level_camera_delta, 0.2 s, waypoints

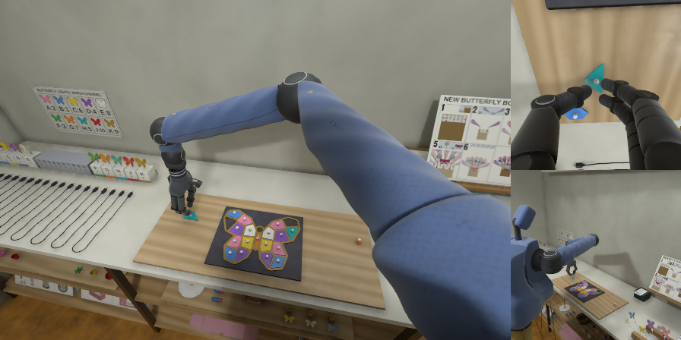R -280 716 652, 0 100 1, -28 1 -96, 13, tips 0 -18 176, 15 17 178, -15 16 178. Head -17 38. Camera 787, 0 62 78, 100 0 0

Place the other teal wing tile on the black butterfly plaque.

R500510500500500500501t500500500i500499500m500499499
